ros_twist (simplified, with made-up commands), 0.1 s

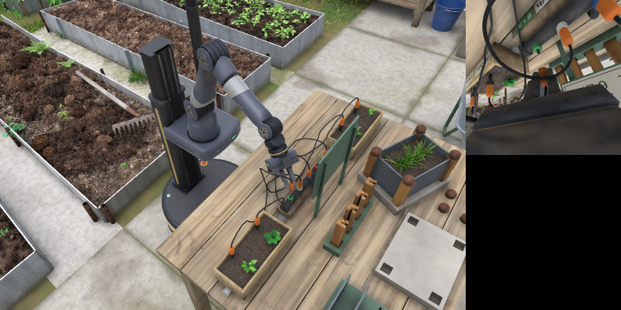R 633 -121 151, 58 -22 -78, 39 92 2, 17. Base. Camera 1018 -818 1220, -45 48 -75, 77 63 -6

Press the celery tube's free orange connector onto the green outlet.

twist: {linear: {x: 0.001, y: -0.004, z: -0.055}, angular: {x: 0.00, y: 0.00, z: 0.00}}
gripper: {position: 0.000}
cmd_vel: {linear: {x: 0.000, y: 0.000}, angular: {z: 0.00}}
